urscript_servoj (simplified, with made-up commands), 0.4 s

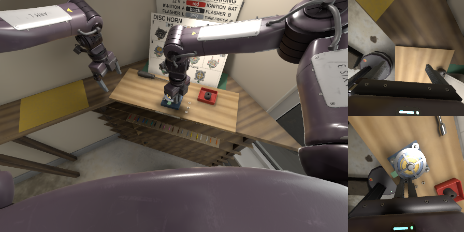R joints 103 15 -115 87 -69 13 -61, 507 -54 77, 0 0 -100, 67 -74 0, 9. L joints 107 23 -129 60 -69 29 14, 625 247 114, 0 0 -100, 92 -40 0, 110. Torso joints 755. Base. Camera 123 -5 590, 50 -5 -86, -9 -100 0
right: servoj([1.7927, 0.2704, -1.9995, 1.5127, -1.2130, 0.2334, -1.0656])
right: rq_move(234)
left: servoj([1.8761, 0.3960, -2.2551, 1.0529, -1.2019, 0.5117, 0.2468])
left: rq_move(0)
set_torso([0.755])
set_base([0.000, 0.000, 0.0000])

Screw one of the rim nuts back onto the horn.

right: servoj([1.7557, 0.2786, -1.9515, 1.4999, -1.2534, 0.1920, -0.3225])
right: rq_move(198)
left: servoj([1.8742, 0.3946, -2.2557, 1.0502, -1.2011, 0.5123, 0.2462])
set_base([0.000, 0.000, -0.0002])
